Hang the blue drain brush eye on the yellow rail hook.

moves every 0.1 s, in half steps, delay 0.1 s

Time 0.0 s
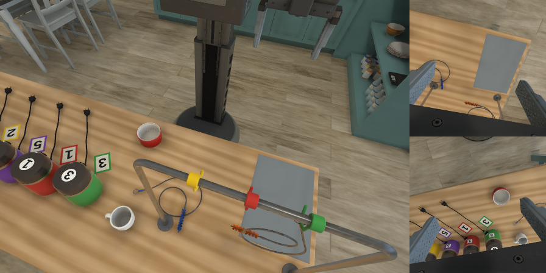C553 R443556416500600500594500465110e404490465 L541566357500600500594500465110e582498404

hold
R500504500 L500504500
R500514500e500514500 L500514500e500514500
R500526500e501528502 L500526500e500528500
R500540500e501540502 L500540500e500540500
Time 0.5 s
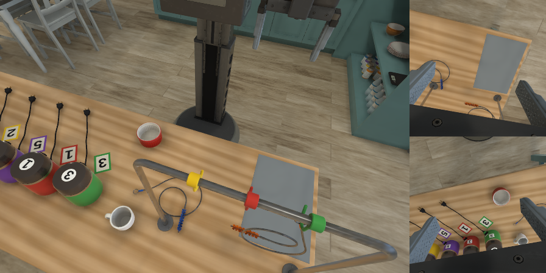C553 R443559416500600500594500465110e404493465 L541569357500600500594500465110e582501404

R500548500e496546498 L500550500e503546498
R498554501e494550497 L500554500e505550497
R500548500e496548498 L500548500e502546499
R500544500e500544500 L500544500e500544500
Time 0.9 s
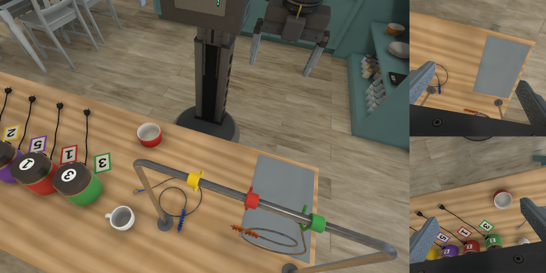C553 R443570416500600500594500465110e403502465 L541580357500600500594500465110e582510403

R501542502e500542500 L499542503e500542500
R501542502e500542500 L501542502e500542500
R500542500e500544500 L500542500e500542500
R500544500e500544500 L500542500e500544500
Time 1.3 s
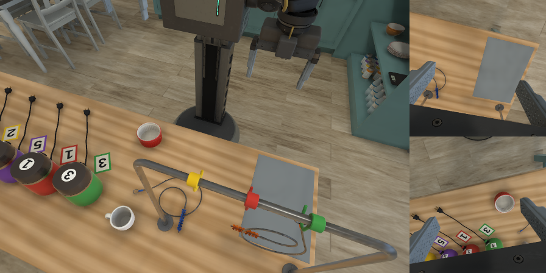C553 R443580416500600500594500465110e403511465 L541590357500600500594500465110e582519403

R500542500e501542502 L500540500e498542501
R500544500e500544500 L500544500e500544500
R500542500e500544500 L500542500e500544500
R500542500e500542500 L500542500e500544500
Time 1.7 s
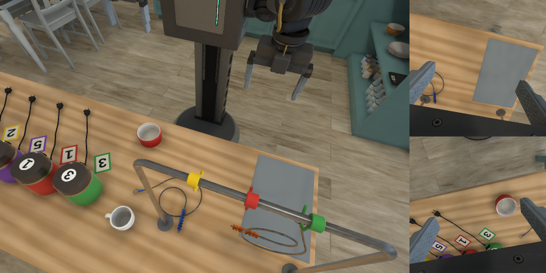C553 R443588416500600500594500465110e403520465 L541598357500600500594500465110e582528403

R500538500e501540502 L500538500e498540501
R500530500e506536506 L498532501e496536505
R499518503e506524506 L498518501e496524505
R499506503
